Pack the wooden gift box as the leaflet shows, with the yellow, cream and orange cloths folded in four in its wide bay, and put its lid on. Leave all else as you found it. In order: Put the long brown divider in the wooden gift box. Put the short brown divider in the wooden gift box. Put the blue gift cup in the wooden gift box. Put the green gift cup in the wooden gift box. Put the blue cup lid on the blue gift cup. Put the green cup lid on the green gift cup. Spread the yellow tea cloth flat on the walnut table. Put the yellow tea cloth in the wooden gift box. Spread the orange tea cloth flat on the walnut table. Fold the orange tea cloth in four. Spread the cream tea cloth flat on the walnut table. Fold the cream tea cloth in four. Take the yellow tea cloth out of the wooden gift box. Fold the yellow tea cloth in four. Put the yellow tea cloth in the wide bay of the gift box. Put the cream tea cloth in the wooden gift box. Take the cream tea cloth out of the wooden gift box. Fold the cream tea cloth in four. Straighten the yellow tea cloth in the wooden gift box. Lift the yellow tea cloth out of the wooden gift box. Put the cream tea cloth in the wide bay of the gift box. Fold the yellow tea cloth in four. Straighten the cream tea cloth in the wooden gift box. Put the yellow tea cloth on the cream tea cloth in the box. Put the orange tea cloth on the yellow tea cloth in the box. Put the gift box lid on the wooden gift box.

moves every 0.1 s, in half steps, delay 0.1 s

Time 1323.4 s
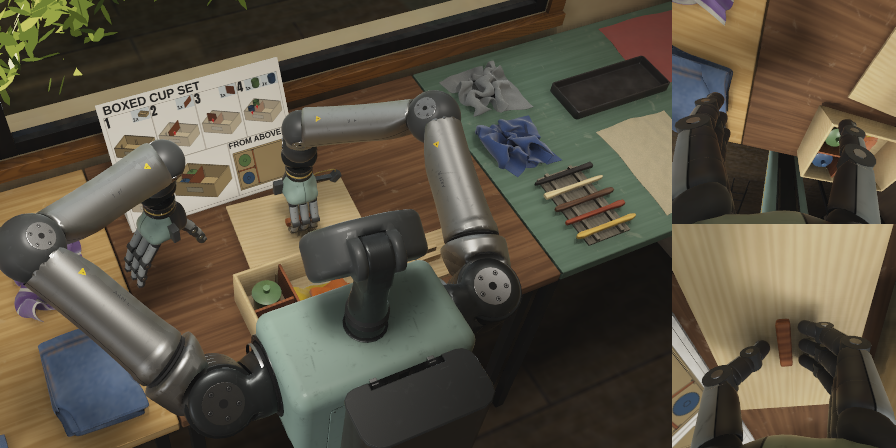C551 R499878560501600498536498407029t500476646i523523647m500523646r477523647e560772535 L436838499500600500578500563126t500576645i523426647m500426647r477426647e406747433

Rt500507499i500495500m500495500r500495500
Ri500495500m500495500r500495500
Rt500505500i500495500m500495500r500495500
Rt500505500i500495500m500495500r500495500
Rt500505500i500495500m500495500r500495500
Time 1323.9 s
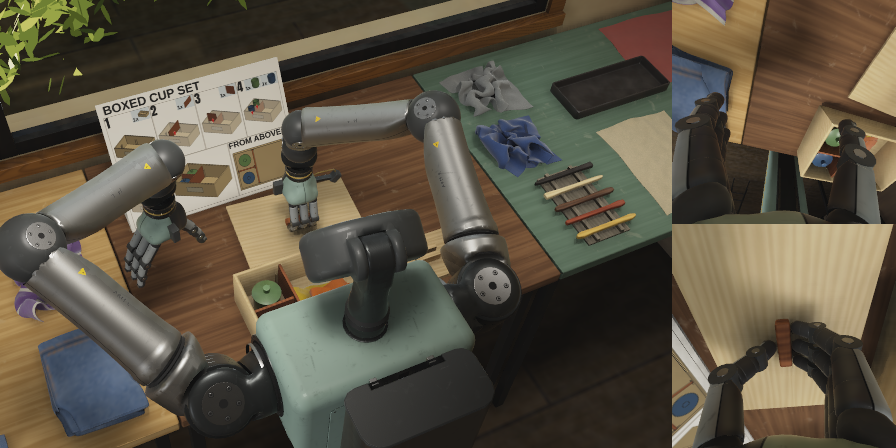C551 R499878560501600498536498407016t500483645i523516647m500516646r477516647e560772535 L436838499500600500578500563126t500576645i523426647m500426647r477426647e406747433

Rt500505500i500495500m500495500r500495500
Rt500504498i500498499m500498499r500498499
Rt500512494i500494497m500494497r500494497
Rt500520489i500490495m500490495r500490495
R501500498t500522488i500488495m500489495r500488495
Rt500521490m500489496
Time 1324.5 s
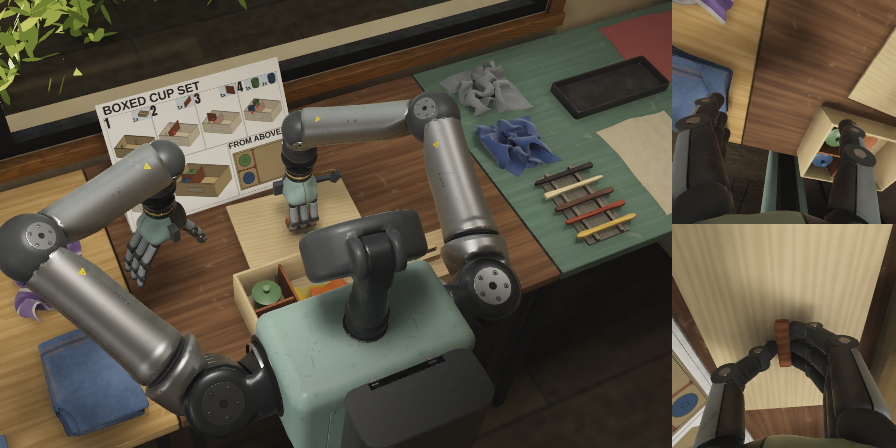C551 R499879560501600498536498407010t500486644i523514646m500514646r477514646e560772535 L436838499500600500578500563126t500576645i523426647m500426647r477426647e406747433

hold
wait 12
R501488498
R501478498
R501468498
R503466500
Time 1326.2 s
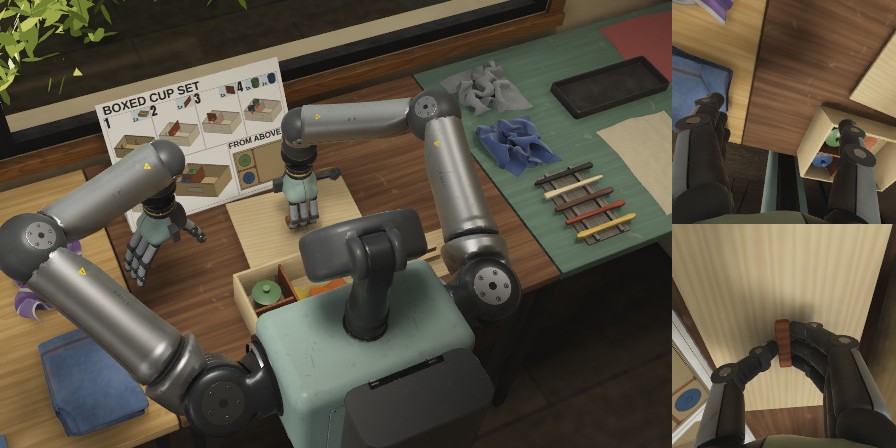C551 R499876560501600498537497407010t500486644i523514646m500514646r477514646e560771534 L436838499500600500578500563126t500576645i523426647m500426647r477426647e406747433

R503468500
R503474500
R501484498
hold
hold
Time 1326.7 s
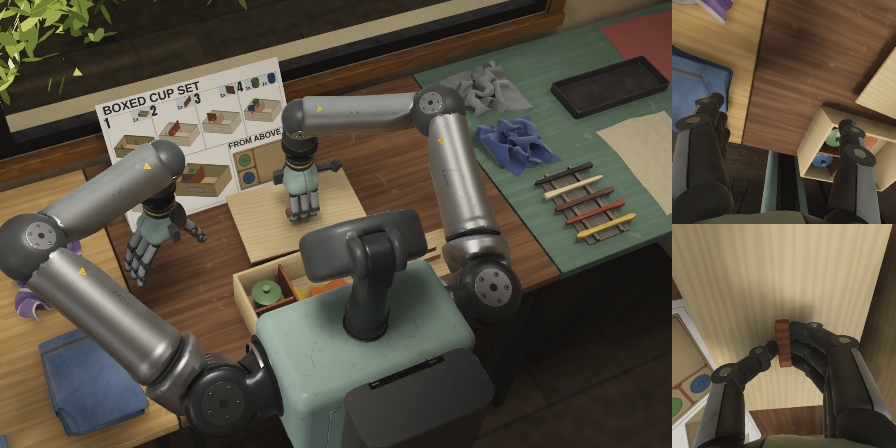C551 R499870560501600498537498407010t500486644i523514646m500514646r477514646e562767533 L436838499500600500578500563126t500576645i523426647m500426647r477426647e406747433

R501490498
R501480498
R501470498
R502462497
R502452497
R502444497
